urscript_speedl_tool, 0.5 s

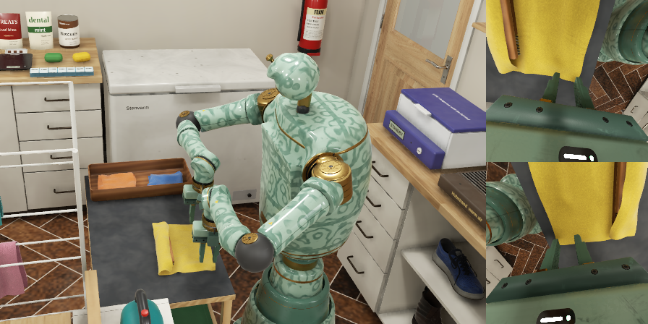R -57 1091 1492, -7 100 -3, -97 -8 -24, 29. L -12 1092 1304, -6 100 -2, 99 6 16, 29. Base. Camera 1132, 4 50 87, 100 -8 0

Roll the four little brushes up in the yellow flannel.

speedl(in_tool([0.001, -0.007, 0.025, 0.11, -0.01, 0.00]), a=5) # right
rq_move(189) # right
speedl(in_tool([0.000, 0.008, 0.025, -0.11, 0.02, 0.02]), a=5) # left
rq_move(189) # left
set_base([0.000, 0.000, 0.000])
